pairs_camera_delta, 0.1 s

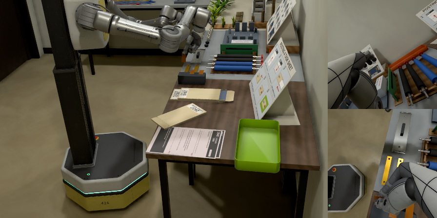R 118 -310 2254, -53 85 -4, 27 21 94, 0, tips 17 40 134, 19 52 135, 7 48 70, -11 46 62. L 217 -462 2456, 53 76 38, -84 42 34, 104, tips 6 39 115, 25 -142 112, 7 -143 112, -12 -143 109. Base. Camera 1000, -7 -87 -49

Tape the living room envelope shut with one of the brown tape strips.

R: position x=+0 y=-1 z=+0 rotation rx=-0.1 ry=-0.2 rz=+0.2 grip=+1 thumb thumb_x=+1 thumb_y=+6 thumb_z=-2 index index_x=+0 index_y=-4 index_z=-2 middle middle_x=+0 middle_y=+0 middle_z=+0 ring ring_x=+0 ring_y=+0 ring_z=+0 | L: position x=+0 y=+0 z=+0 rotation rx=+0.1 ry=+0.0 rz=+0.0 thumb thumb_x=+0 thumb_y=+0 thumb_z=+0 index index_x=+0 index_y=+0 index_z=+0 middle middle_x=+0 middle_y=+0 middle_z=+0 ring ring_x=+0 ring_y=+0 ring_z=+0 | base forward=+0 left=+0 turn_left=+0.0
